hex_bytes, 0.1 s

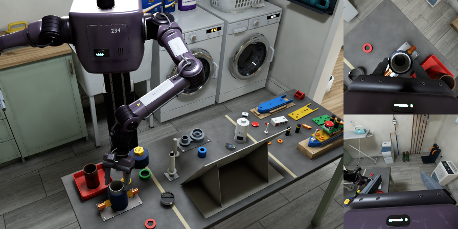R -588 631 800, 44 52 -73, -86 0 -51, 110. L -203 982 808, -13 92 -37, -95 0 32, 68. Base. Camera 1107, 1 62 78, 100 -1 0

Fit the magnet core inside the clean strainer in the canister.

8008008008008008000007F480A75E7F77FD81B619800800800
